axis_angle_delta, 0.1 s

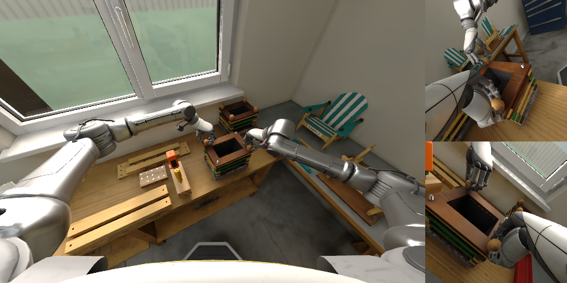R 613 -204 190, -1 0 -100, 85 52 -1, 23, tips 15 31 134, 25 71 135, 6 70 135, -11 65 131. L 651 34 192, 1 1 -100, 8 100 1, 24, tips 15 -31 134, 25 -70 135, 6 -72 135, -11 -68 131. Base. Head 0 49. Camera 134 -2 786, 66 0 -75, 0 -100 0

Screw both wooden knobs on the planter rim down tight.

right position: 0.0 0.2 0.0; rotation: 0.00 -0.03 -1.00 27.2; gripper: 0.8; thumb: 0.0 1.0 -0.2; index: -0.1 -0.7 -0.2; middle: 0.0 -0.4 -0.2; ring: 0.0 0.0 0.0
left position: 0.1 -0.3 0.1; rotation: -0.02 0.02 -1.00 27.3; gripper: 0.9; thumb: 0.0 -0.9 -0.3; index: -0.1 0.5 -0.2; middle: 0.0 0.3 -0.2; ring: 0.0 0.0 0.0
base: 0.0 0.0 0.0
head: -0.2 0.0
